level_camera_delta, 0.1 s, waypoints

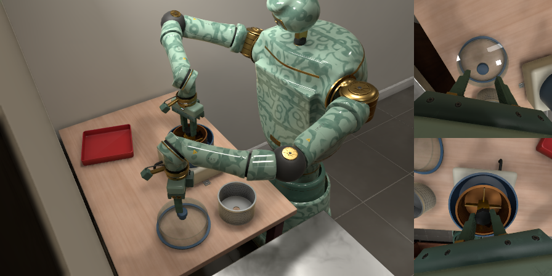R -85 761 945, 0 100 0, -74 0 67, 31. L -104 803 663, -1 100 1, 5 -1 100, 56. Base. Camera 1695, -2 65 76, 100 3 0

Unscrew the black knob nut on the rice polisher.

R500500500501500500469 L500500500500499500500 B500500500
